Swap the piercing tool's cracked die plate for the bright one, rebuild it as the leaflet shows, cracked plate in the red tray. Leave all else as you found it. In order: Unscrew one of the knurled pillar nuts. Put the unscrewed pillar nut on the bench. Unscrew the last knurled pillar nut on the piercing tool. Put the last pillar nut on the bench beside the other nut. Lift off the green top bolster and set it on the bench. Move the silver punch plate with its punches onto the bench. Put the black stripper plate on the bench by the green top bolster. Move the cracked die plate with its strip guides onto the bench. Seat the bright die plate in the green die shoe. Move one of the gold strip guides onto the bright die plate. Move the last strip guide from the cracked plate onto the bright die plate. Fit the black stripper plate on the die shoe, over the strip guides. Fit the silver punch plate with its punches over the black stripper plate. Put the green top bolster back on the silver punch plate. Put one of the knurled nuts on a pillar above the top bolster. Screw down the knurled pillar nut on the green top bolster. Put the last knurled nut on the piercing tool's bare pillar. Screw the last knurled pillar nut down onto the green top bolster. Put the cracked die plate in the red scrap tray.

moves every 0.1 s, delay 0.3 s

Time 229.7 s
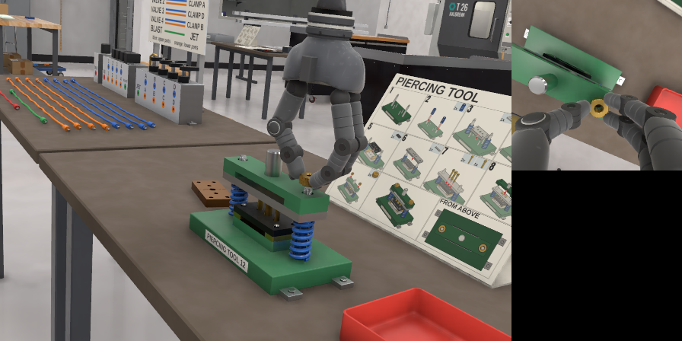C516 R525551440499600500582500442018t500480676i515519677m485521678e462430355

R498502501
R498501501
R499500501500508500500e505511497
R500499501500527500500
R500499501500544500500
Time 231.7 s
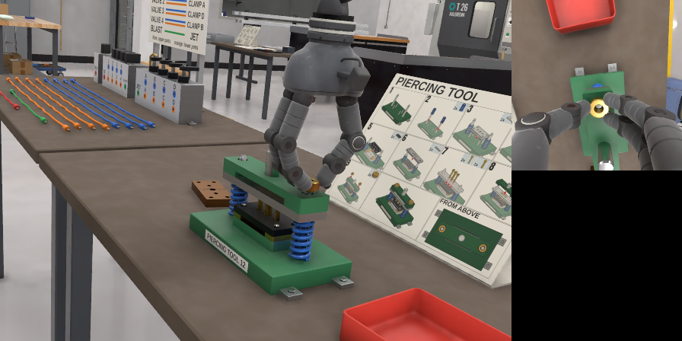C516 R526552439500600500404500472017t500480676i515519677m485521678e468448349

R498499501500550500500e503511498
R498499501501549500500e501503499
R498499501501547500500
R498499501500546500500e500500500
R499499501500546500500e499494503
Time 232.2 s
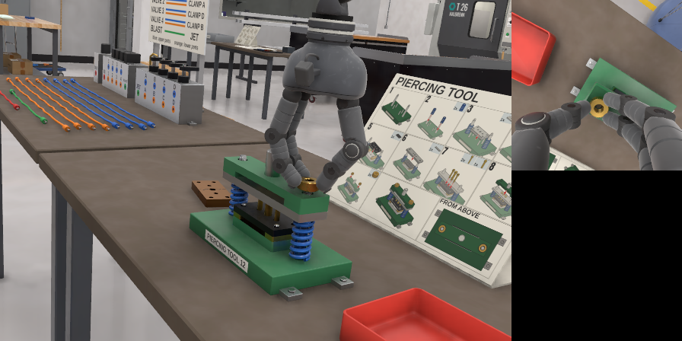C516 R526552439500600500419500558017t500480676i515519677m485520678e469452347

R499498502500546500500
R499499501500548500500e501505499
R499499501501549500500
R499499501500549500500e500501500
R499499501500548500500e499494502
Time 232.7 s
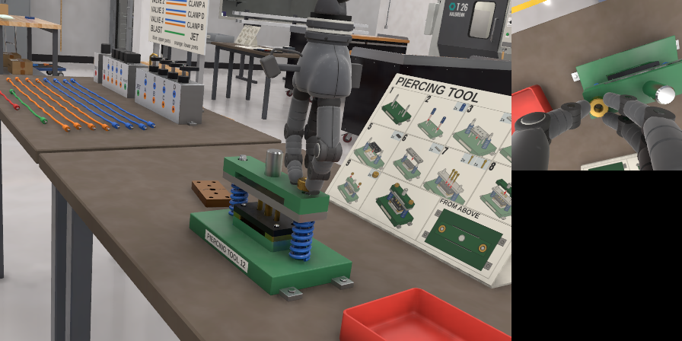C516 R525552439500600500489500599017t500479676i515518677m485519677e468451347

R499499502500547500500t500505498i500498499m500497499
R499499502500548500500t500501500i500499500m500499500e502506499
R499499501500545500500t500499500i500502500m500501500
R499499501500525500500t500498500i500504500m500503500e499498501
R499499500500499500500t500497500i500505500m500505500
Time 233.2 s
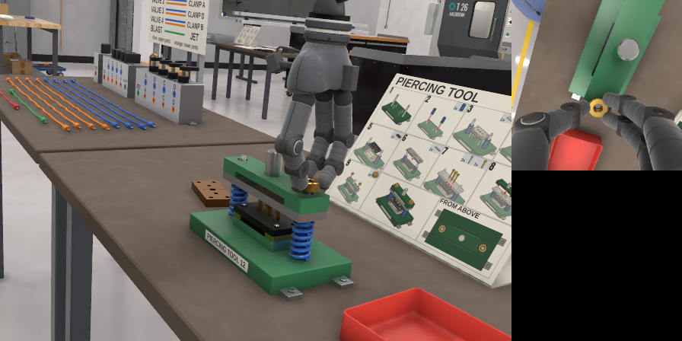C516 R525552439500600500569500573017t500479676i515518677m485519677e468451347

R499498500500474499500t500496499i500506500m500505500e498493501
R499498500500458499500t500496500i500505501m500505501
R499498500500452500500i500504501e498493502
R499498500500451500500
R499498500500450500500e498492503
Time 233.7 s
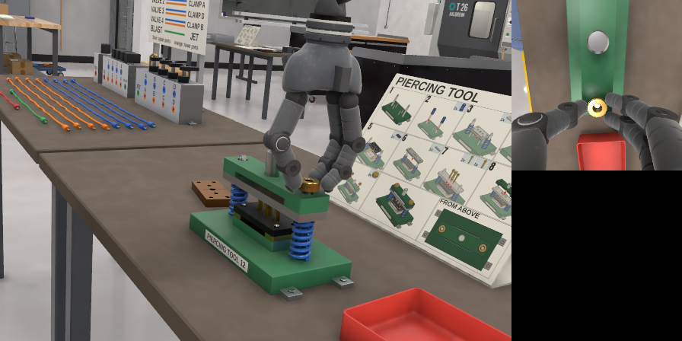C516 R525553439500600500584500554026t500475676i515522677m485523677e468450348

R499499500500449499500
R500498501500450499500e498492504
R500498501500449499500
R499498501500448500500e498491506
R499499501500449500500
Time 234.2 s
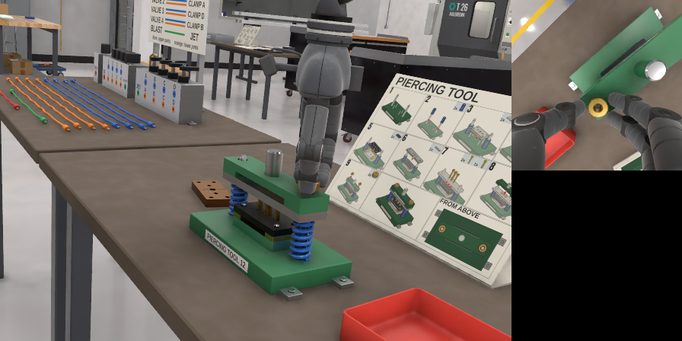C516 R525553439500600500510500599031t500472676i515526678m485526678e466445349

R499498501500449499500e497489507
R499499501500449499500
R499498502500449499500
R499499502500449499500e498490508
R498499501500448499500
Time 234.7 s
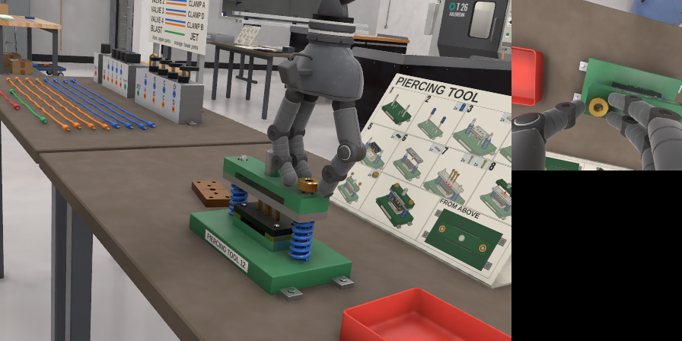C516 R526553439500600500427500568031t500472676i515526678m485526678e465439351

R498497502500448500500
R497498502500449500500e496489509
R498499502500449499500
R498498501500449499500
R498498501500449500500e496488509
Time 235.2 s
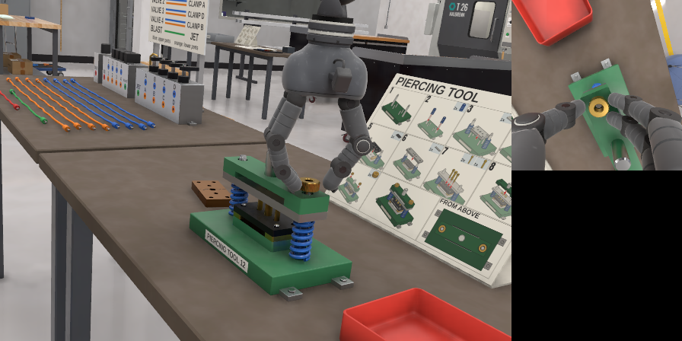C516 R526553439500600500402500482031t500472676i515526678m485526678e463433354

R498498501500449500500
R497498501500449499500
R497499501500450499500e494488510
R498498500501450499500
R497498500500450500500e497493507
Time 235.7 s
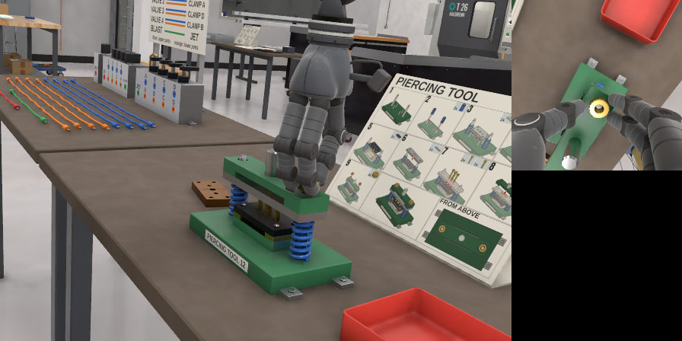C516 R526553440500600500455500411032t500472676i515526678m485526678e460425359

R497498500500451500500e501499503
R498499500500451500500t500505500i500495500m500495500e502503501
R498500499500451500500e502504499
R498499500500454499500i500495500m500495500e502504499
R498498500500469499500t500505500i500496500m500496500
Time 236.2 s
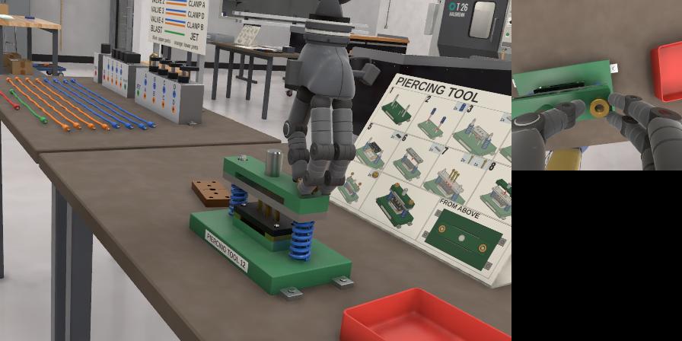C516 R525553440500600500542500409032t500472676i515526678m485526678e457420363

R498499501500487500500t500503499i500498499m500497499
R498499501t500505498i500496498m500495498
Rt500506498i500495498m500495498
R499498501500503500500t500504498i500497499
R499498501500519500500e509516492
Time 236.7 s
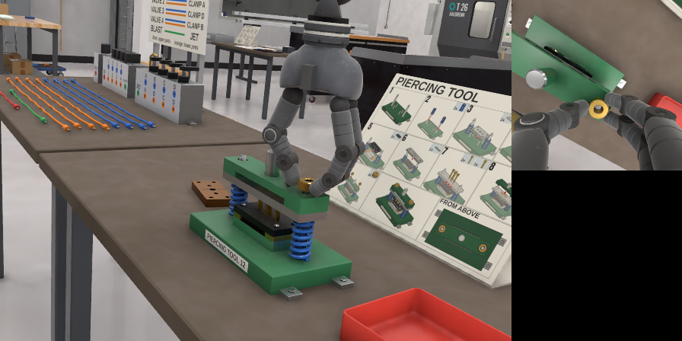C516 R525553440500600500588500452021t500478677i515521678m485521678e457420362

R499498501500538500500t500504498
R499498501500549500500t500505498i500497499m500494498
R499498501500551500500t500507498i500496499
R499498502500552500500m500493498
R499498501500551500500t500508498i500495499e507516495
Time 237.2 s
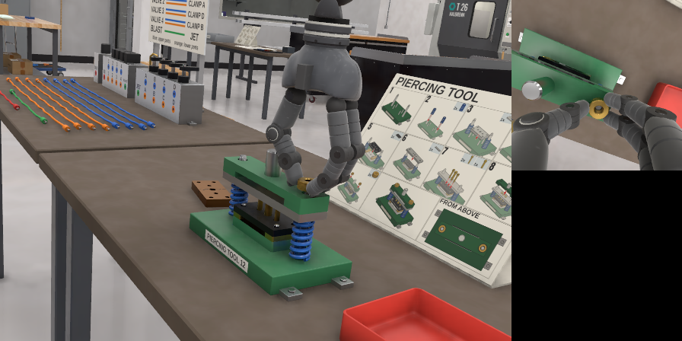C516 R525553440500600500572500431019t500478676i515520677m485521678e459424359

R499498501500551500500m500492498
R499497501500551501500
R499498500500552501500i500494498e507516495
R499498500500552500500m500492497
R498498500500552500500
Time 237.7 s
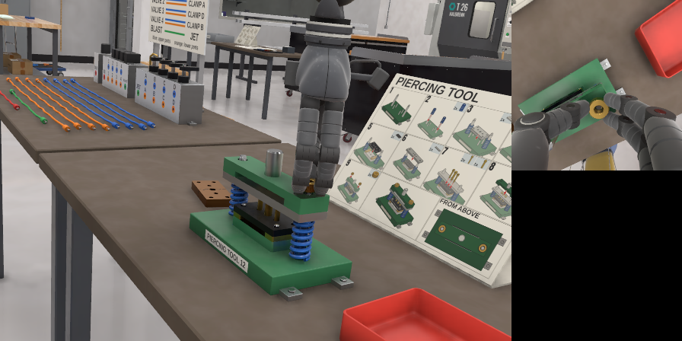C516 R525553440501600500488500401018t500479676i515520678m485520678e462432355

R498498501500551500500e506514496
R498498501500551500500
R498497501500552501500
R498498501500552501500e505514498
R499498501500552500500
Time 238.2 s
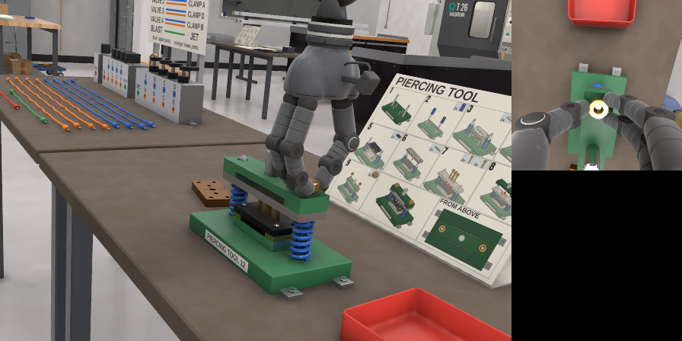C516 R526553439500600500413500450018t500479676i515519677m485520678e465439351

R498497501500552500500
R498498501500551500500e504512498
R499498501500551501500
R498497501500552500500
R498498501500551500500e503510497
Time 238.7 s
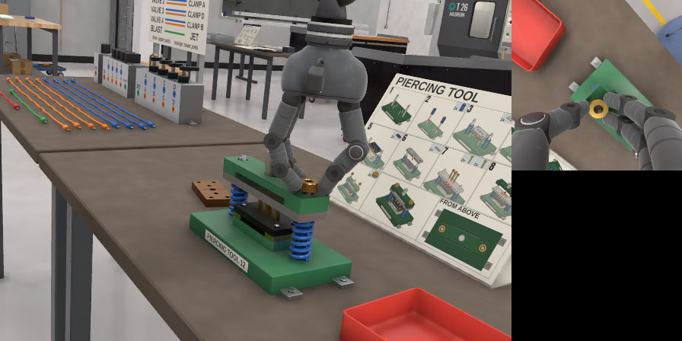C516 R526553439500600500408500540018t500479676i515519677m485519678e467445349

R498498501500550500500
R499497501501549500500
R499497501501549500500e503511498
R499498501500548501500
R499497502500547501500e503507501
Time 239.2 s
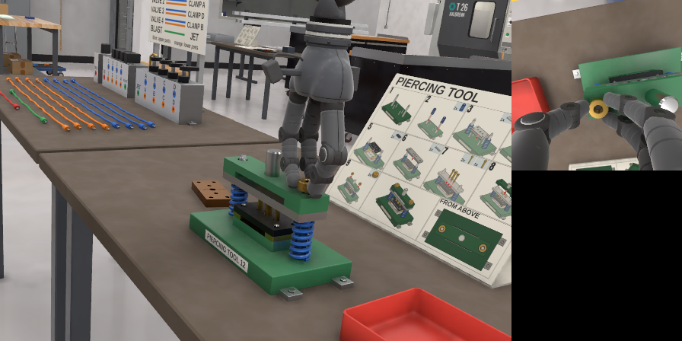C516 R525554439500600500476500597018t500479676i515519677m485519678e468449348

R499497502500546500500e501502500
R499497502500546500500
R499497501500545500500i500496499m500495499e501503500
R499498501501546500500t500504498i500498499m500497499e500500500
R499497502500547499500t500501500i500500499m500499500
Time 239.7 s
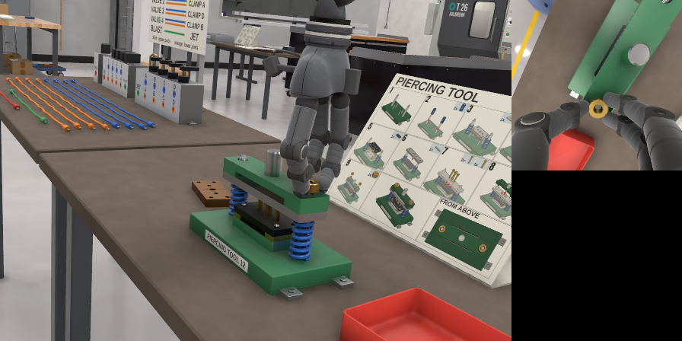C516 R525554439500600500558500582018t500478676i515519677m485519677e469453347

R499497501500541500500t500499500i500502500m500501500e501503501
R499497501500519500500t500498500i500503500m500503500e499496502
R499496500500493500500t500497499i500504500m500504499
R498496500500469499500t500496500i500505501m500505500
R499497500500455499500i500505501m500504500e498493501
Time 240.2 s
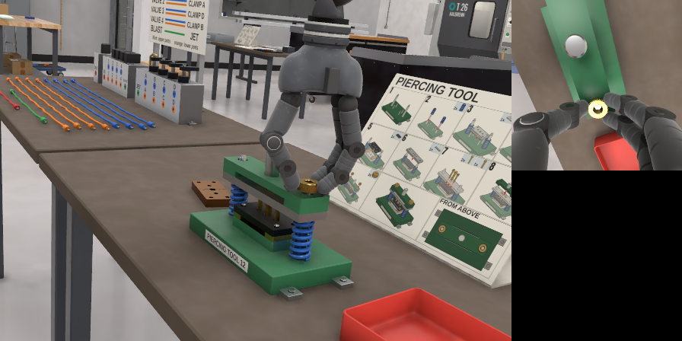C516 R525553439500600500599500515020t500477677i515519677m485520678e469453347

R499498500500449500500
R499498500500449500500m500502500e498491504
R499499500500449500500
R499498500500449499500
R499498500500449499500e498492504
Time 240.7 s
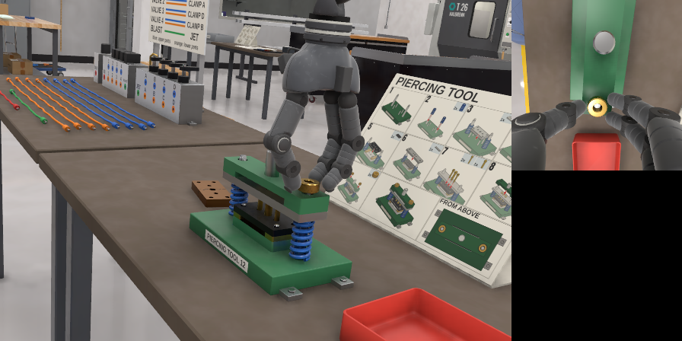C516 R525553439500600500578500562030t500472677i515525678m485525678e468449348

R500498500500449499500
R500498501500448500500e498491506
R499499501500449500500
R499498502500449499500e498491506
R499498501500449499500
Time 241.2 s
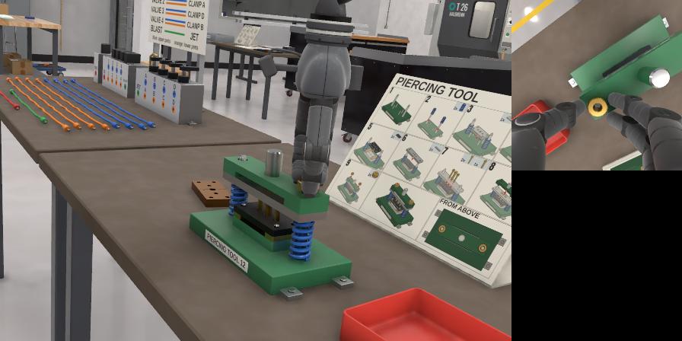C516 R525553439500600500498500600032t500472677i515526678m485526678e466443349

R499498501500449499500e497489507
R499499501500450499500
R498498502500450499500
R498499502500449500500e497489509
R498498502500449500500
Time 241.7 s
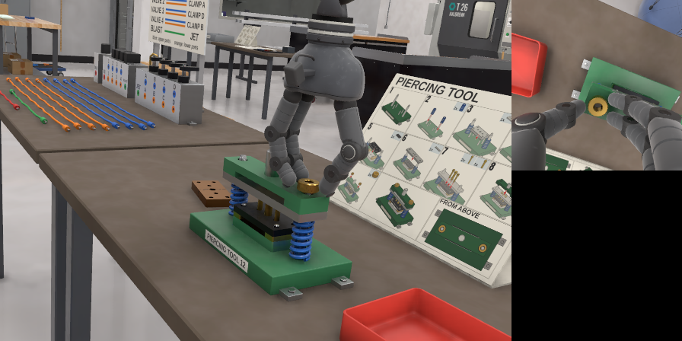C516 R526553439500600500419500558032t500472677i515526678m485526678e464438352

R498498501500449499500
R498498501500449499500e496489508
R498498501500448499500
R498498502500449500500
R498498501500449500500e495487510
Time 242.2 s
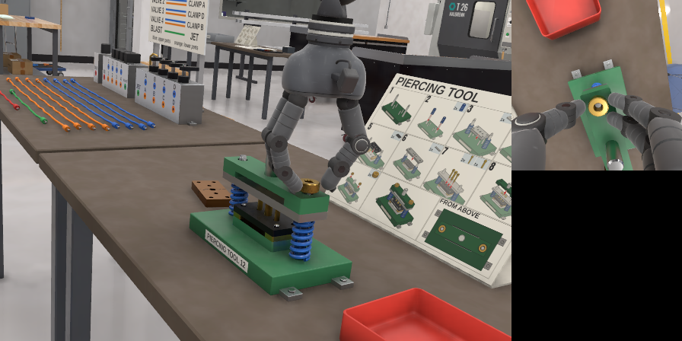C516 R526553440500600500404500471032t500472677i515526678m485526678e462431355

R498499501500447499500
R497498501500447499500
R497498500500449500500
R497498500500450500500e498495506
R498499500501451500500e501501501
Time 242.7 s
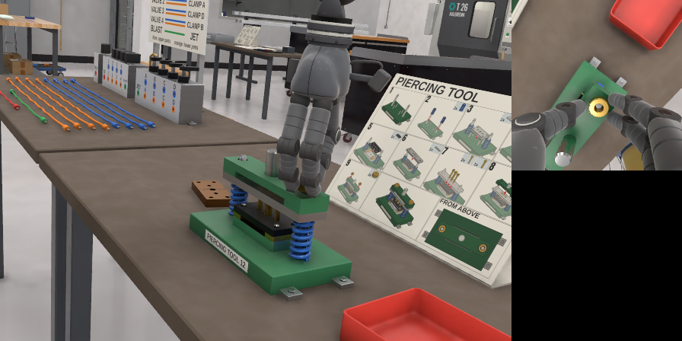C516 R525553440500600500466500406032t500472677i515526678m485526678e459423361

R498500500501452499500e502503499
R498500500500452499500t500506500i500495500m500496501e502504500
R497499500500451499500e503504500
R498499500500456500500t500506500i500495500m500496500e503504500
R498499500500474500500t500501500i500499500m500499500
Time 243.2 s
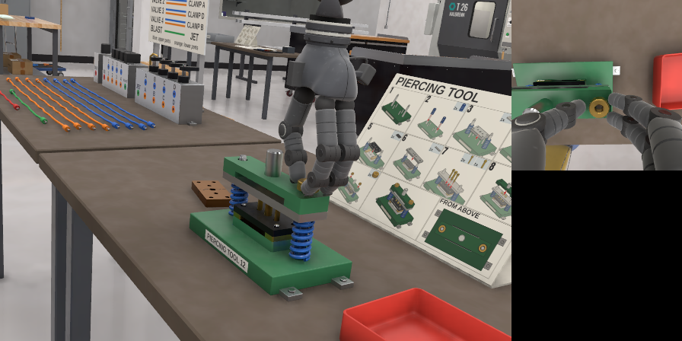C516 R525553440500600500553500415032t500472677i515526678m485526678e457420362

Rt500504499i500497499m500496499
Rt500507497i500495498m500494498
hold
R499498501500500500500t500505498
Rt500505498
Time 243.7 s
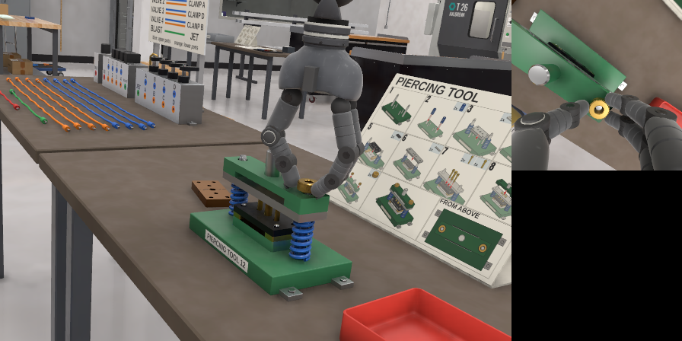C516 R525553440500600500591500459022t500478677i515521678m485523678e457420362

R499498501500515500500e507514493
R499498501500535500500
R499498501500549500500t500506498m500494498
R499498501500552500500t500507498i500496499m500493498
R499497501500552500500t500508497i500495499m500492498
R499497501500552501500
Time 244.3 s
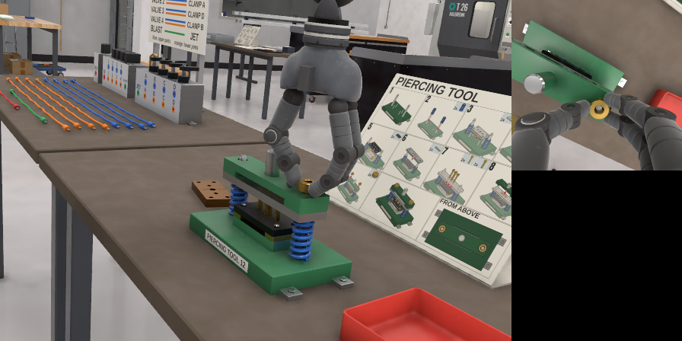C516 R525554440500600500579500439018t500480676i515519677m485522678e459424360

R499497501500552501500t500508497i500494498e508516496
R499498500500552500500
R499498500500552500500
R499498500500552500500e506515497
R499497500500552501500
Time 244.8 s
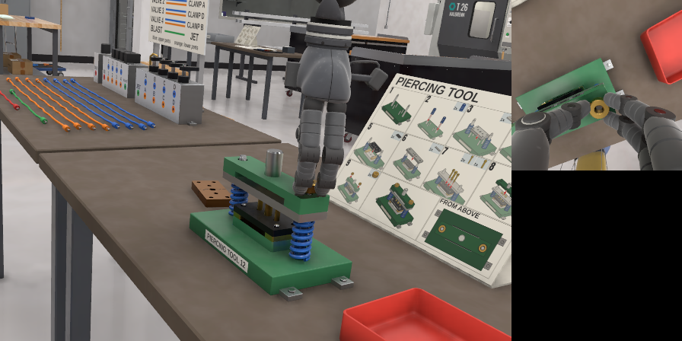C516 R525554440500600500497500400017t500480676i515519678m485521678e462432355

R498497501500552501500
R498498500500552500500e506514498
R498497500500552500500
R498497501500552500500
R498497501500552501500e505513499
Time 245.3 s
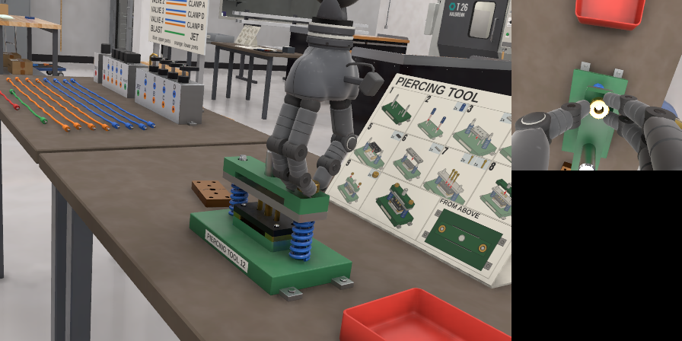C516 R526554439500600501418500443017t500480676i515519677m485520678e465439351

R498497501500551501500
R498497501500550501500
R498497501500550500500e504511498
R498497501500549500500
R498497501500550500500
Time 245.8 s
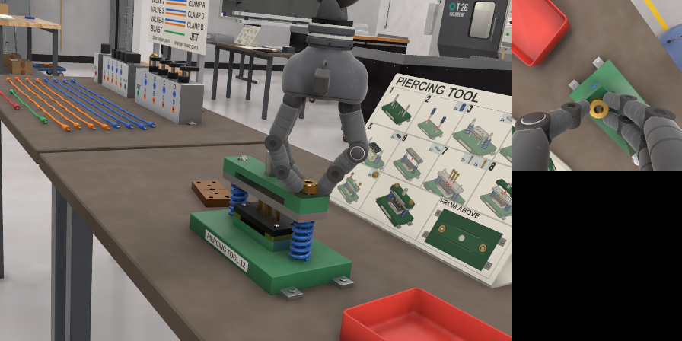C516 R526554439500600500405500532017t500480676i515519677m485520678e466445349

R498497502500550501500e504511499
R498497502500550500500
R498497502500549500500
R499497502500549500500e503509500
R499497502501548500500
